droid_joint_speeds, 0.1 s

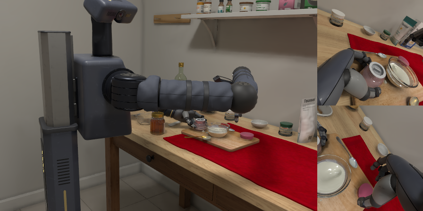R joints 88 31 -84 85 79 -58 15, 632 -57 875, 0 1 -100, 76 65 1, 52, tips 15 1 124, 15 92 125, 6 43 74, -10 40 66, -21 39 60. L joints 56 60 -84 115 -5 -20 149, 539 105 802, 20 -88 -42, -98 -22 0, 54, tips 16 -12 124, 24 -79 125, 6 -83 125, -10 -43 56, -22 -42 51. Torso joints 552. Base. Camera -241 -1083 1230, 42 88 -23, 91 -43 2

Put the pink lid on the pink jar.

[-0.09, 0.05, -0.04, -0.29, 0.28, 0.13, -0.63, 0.46, 0.000, 0.000, 0.000, 0.000, 0.000, 0.000, 0.000, 0.000, 0.000, 0.000, 0.000, 0.000, 0.000, 0.000, 0.000, 0.01, 0.02, 0.00, 0.03, 0.00, -0.01, 0.00, 0.59, 0.000, 0.000, 0.000, 0.000, 0.000, 0.000, 0.000, 0.000, 0.000, 0.000, 0.000, 0.000, 0.000, 0.000, 0.000, -0.005, 0.000, 0.000, 0.00]
